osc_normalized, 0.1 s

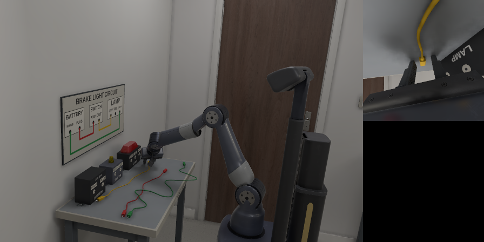R 608 -230 866, 35 -57 -74, 85 52 0, 36. Base. Camera 100 1249 1461, 22 -95 -22, -97 -24 7

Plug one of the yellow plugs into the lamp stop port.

[0.000, 0.000, 0.000, 0.000, 0.000, 0.000, 1.00, 0.000, 0.000, 0.000]
